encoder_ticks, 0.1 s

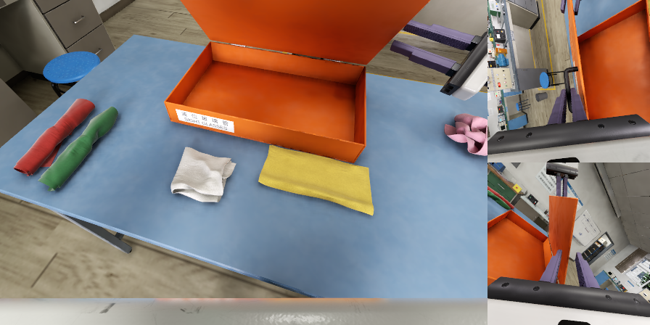R joints 57 67 -63 71 -2 48 -138, 637 -342 218, 67 75 1, 59 -53 61, 35. L joints 110 4 -91 53 -87 60 -59, 688 -71 311, 57 -39 -73, -71 22 -67, 12. Torso joints 301. Base. Head 0 55. Camera 142 0 460, 57 0 -82, 0 -100 0
2695,2815,1332,2854,2020,2591,476,35,3299,2094,1011,2655,1061,2735,1380,12,301,0,0,2048,2047,2673

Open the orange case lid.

2727,2795,1297,2845,2029,2575,470,35,3297,2096,1008,2659,1055,2728,1388,7,302,0,0,2048,2048,2673
